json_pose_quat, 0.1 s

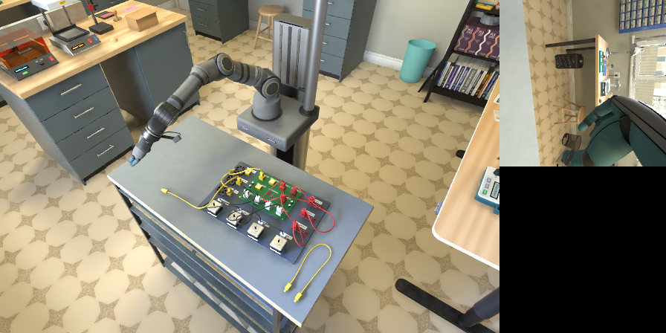R 695 -105 1013, 11 -61 -78, 97 23 -4, 20, tips 13 17 104, 13 62 105, 5 37 63. Base. Camera 1008 701 1758, -51 -45 -73, -62 78 -5
{"arm": {"position": [0.695, -0.105, 1.013], "rotation": [0.246, 0.579, 0.745, -0.221], "gripper": 0.020, "thumb": [0.013, 0.017, 0.104], "index": [0.013, 0.062, 0.105], "middle": [0.005, 0.037, 0.063]}, "base": [0.000, 0.000, 0.000]}

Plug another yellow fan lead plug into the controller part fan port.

{"arm": {"rotation": [0.246, 0.579, 0.746, -0.220], "thumb": [0.013, 0.016, 0.104], "index": [0.012, 0.062, 0.105]}, "base": [0.000, 0.032, 0.002]}
